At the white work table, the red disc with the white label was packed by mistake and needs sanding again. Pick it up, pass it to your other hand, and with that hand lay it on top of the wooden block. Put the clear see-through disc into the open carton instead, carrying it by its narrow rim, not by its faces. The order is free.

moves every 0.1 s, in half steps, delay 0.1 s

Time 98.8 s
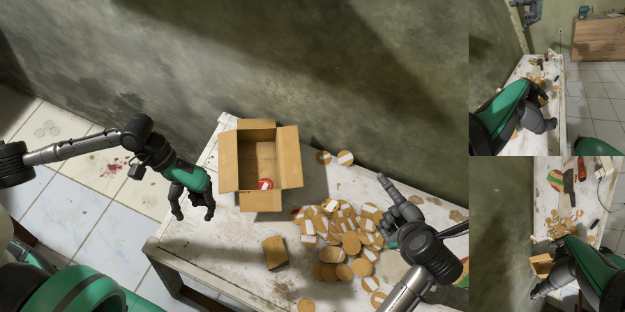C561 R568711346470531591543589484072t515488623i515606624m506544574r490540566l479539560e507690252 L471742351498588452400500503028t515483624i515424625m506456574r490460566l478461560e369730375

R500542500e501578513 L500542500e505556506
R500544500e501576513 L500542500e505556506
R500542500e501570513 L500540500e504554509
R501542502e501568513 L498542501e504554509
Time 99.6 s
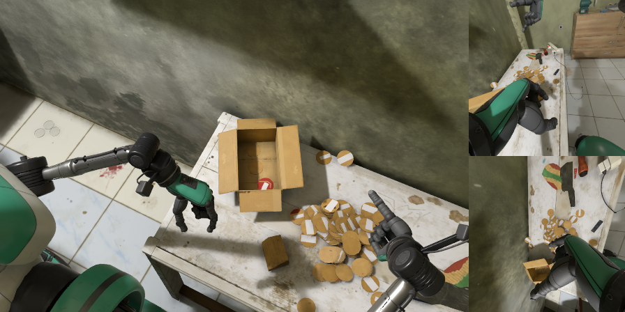C561 R568728346470530591543589484072t515488623i515606624m506544574r490540566l479539560e507720257 L471759351498588452400500503028t515483624i515424625m506456574r490460566l478461560e371753379

R500542500e502566514 L500542500e507558510
R498544501e502566514 L500542500e507558510
R498540501e504564514 L500540500e510558511
R500540500e505566515 L500540500e510560511
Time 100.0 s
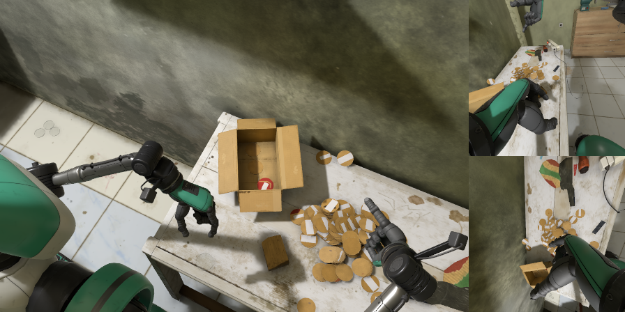C561 R568739346470530591543589484072t515488623i515606624m506544574r490540566l479539560e508734260 L471769351498588452400499503028t515483624i515424625m506456574r490460566l478461560e373765381

R500540500500500500500e505566515 L500540500e510560511
R500542500e505564515 L500540500e510560511
R500542500e503566516 L500542500e510560511
R500540500e505564515 L499540498e510560513
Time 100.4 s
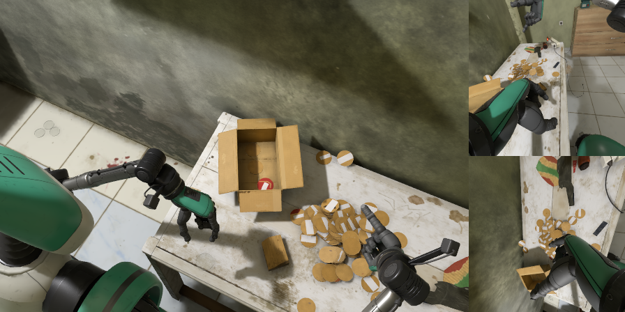C561 R568747346470531591543589484072t515488623i515606624m506544574r490540566l479539560e509748263 L471777351498588452400499503028t515483624i515424625m506456574r490460566l478461560e375778383

R499540498e505566515 L497540499e510560513
R499540498e506566517 L498540501e512562512
R499538498e506566517 L500538500e514562511
R499534498e507562519 L500534500502500499500e517560512
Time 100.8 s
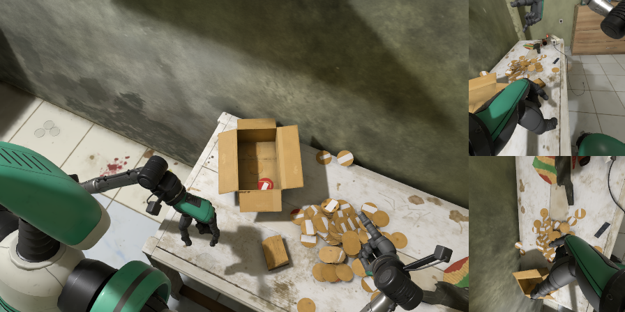C561 R568756346471530591543589484072t515488623i515606624m506544574r490540566l479539560e510762266 L471786351498588452400499503028t515483624i515424625m506456574r490460566l478461560e378791385

R497528499e508560518 L500528500e519556513
R497518499502500499500e508550516 L499520498e519548513
R499508498e506534513 L499512498e513528509
R499498498502500499500 L499502498502500499500
